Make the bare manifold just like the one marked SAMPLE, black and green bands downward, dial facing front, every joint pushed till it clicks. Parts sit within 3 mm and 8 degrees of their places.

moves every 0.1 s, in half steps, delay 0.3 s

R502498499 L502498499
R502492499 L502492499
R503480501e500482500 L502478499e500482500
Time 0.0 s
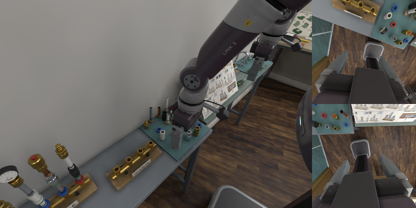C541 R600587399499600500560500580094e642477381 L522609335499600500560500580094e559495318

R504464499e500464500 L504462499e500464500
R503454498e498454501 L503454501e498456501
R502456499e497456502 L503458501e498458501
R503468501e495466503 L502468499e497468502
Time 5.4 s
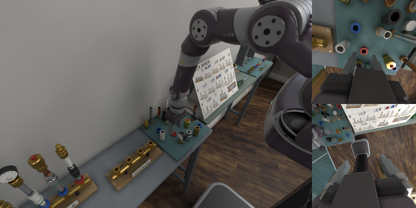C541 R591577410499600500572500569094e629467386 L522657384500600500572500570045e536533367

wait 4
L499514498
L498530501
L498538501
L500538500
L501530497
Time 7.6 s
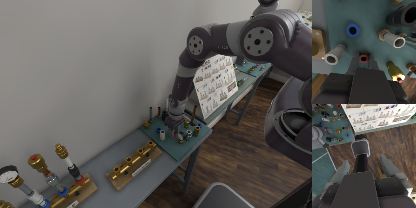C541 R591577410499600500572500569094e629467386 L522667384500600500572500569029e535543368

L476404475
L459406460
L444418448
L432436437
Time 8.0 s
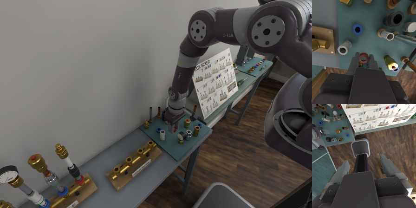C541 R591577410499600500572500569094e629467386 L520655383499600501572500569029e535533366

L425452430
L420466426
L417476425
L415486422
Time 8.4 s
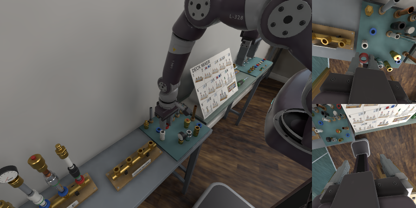C541 R591577410499600500572501569094e629467386 L508639371500600501572499569029e529518356

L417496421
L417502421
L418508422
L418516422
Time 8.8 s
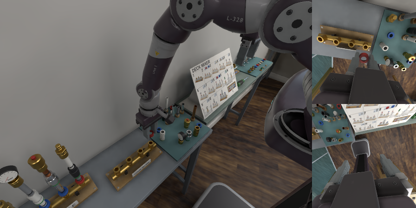C541 R591577410499600500572501569094e629467386 L491635356500600501572499569029e520515343

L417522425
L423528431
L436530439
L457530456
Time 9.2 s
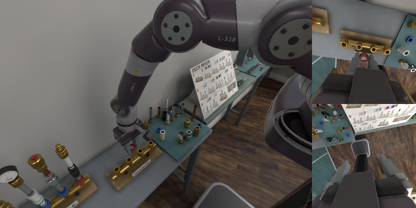C541 R591577410499600500572500569094e629467386 L474638340500600501572499570029e511521330

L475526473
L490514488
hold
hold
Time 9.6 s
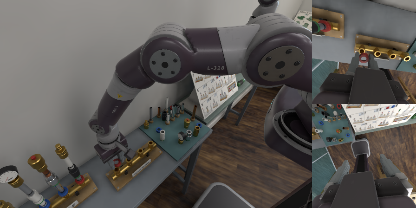C541 R591577410499600500572500569094e629467386 L462645329500600500572500569029e505532322

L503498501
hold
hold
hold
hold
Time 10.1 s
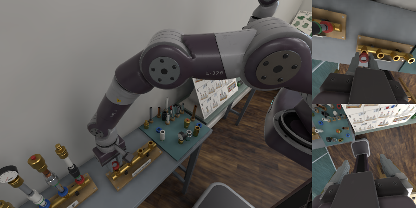C541 R591577410499600500572500569094e629467386 L461646328499600500572501570029e505535321

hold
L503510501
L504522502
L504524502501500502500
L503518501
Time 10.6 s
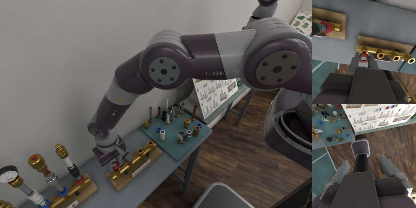C541 R591577410499600500572500569094e629467386 L461646328499600500572501570029e505535321

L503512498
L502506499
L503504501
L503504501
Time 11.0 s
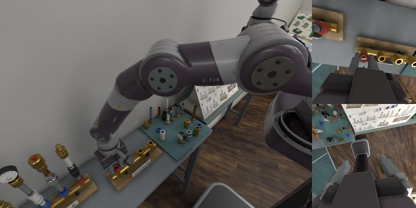C541 R591577410499600500572500569094e629467386 L461651328499600500572500569029e505539321

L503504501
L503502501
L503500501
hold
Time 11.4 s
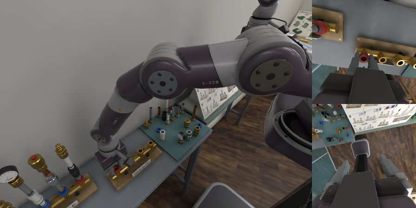C541 R591577410499600500572500569094e629467386 L461653328499600500572501570029e504541321

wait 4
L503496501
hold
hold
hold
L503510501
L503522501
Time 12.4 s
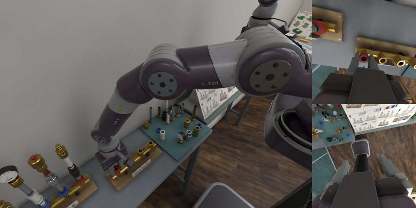C541 R591577410499600500572500569094e629467386 L461653328499600500572501570029e504541321

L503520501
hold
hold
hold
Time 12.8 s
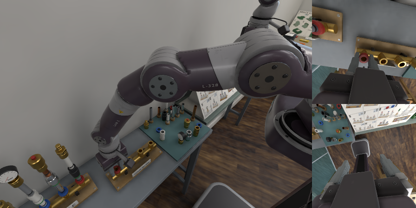C541 R591577410499600500572500569094e629467386 L461655328499600500572501569029e504543321

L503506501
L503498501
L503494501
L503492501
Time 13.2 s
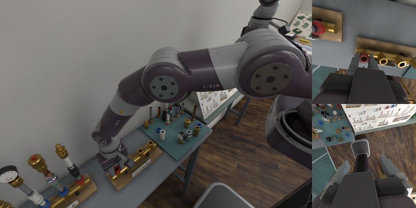C541 R591577410499600500572500569094e629467386 L461655328498600500572501569029e504543321

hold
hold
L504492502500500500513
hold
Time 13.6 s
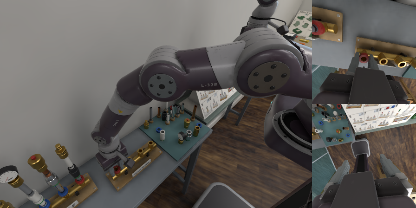C541 R591577410500600500572500569094e629467386 L461655328499600500572501569029e504542321

hold
hold
L507486503
L512466511
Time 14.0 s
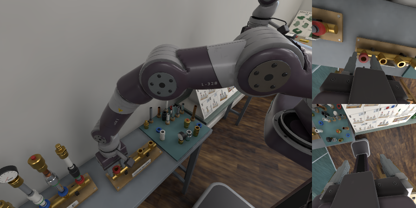C541 R591577410499600500572500569094e630467385 L461654329498600500572501569042e505542321

L527458535
L550466565
L565480589500500500503
L570488595
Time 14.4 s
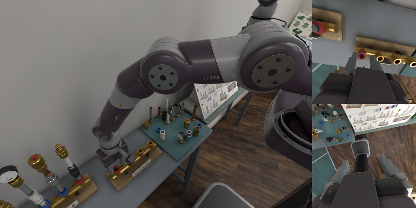C541 R591577410500600500572500569094e629467386 L462650330498600500572501569042e505538322

L570494595
L570500595501500497500
L570504595
L570508593
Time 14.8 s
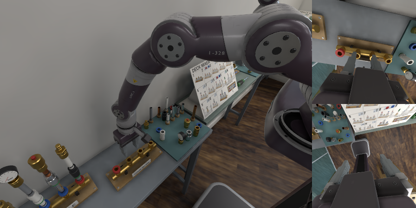C541 R591577410500600500572500569094e629467386 L475646348498600500572502569045e510530333

L569512594
L568518597
L565524591
L561530582
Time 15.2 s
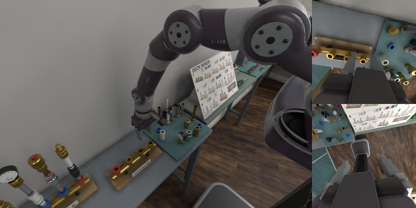C541 R591577410500600500572500569094e629467385 L488647368499600500572501570045e517529347

L546534563
L531534540
L515526519
hold
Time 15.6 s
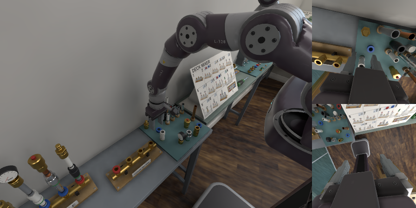C541 R591577410499600500572500569094e629467385 L501653386499600500572501569045e526534360

L503502501
hold
hold
hold
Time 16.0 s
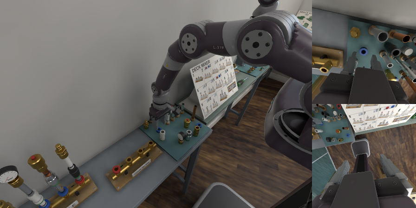C541 R591577410499600500572500569094e629467385 L503657390499600500572500569045e529540364

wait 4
L501514497
L498528497
L498536497
L499536498
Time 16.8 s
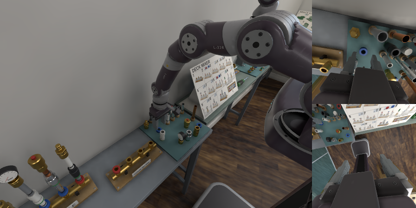C541 R591577410499600500572500569094e629467386 L503658390499600501572500569045e529540364

L502530499
L502520499
L502508499
hold
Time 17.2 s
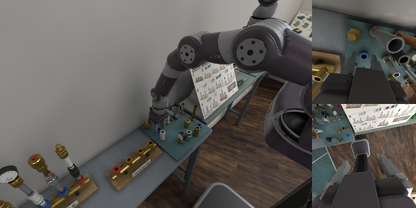C541 R591577410499600500572500569094e629467385 L503664390500600500572500569045e529547363

hold
hold
L502498499500500500460
L502498499500500500460
L502498499500500500471
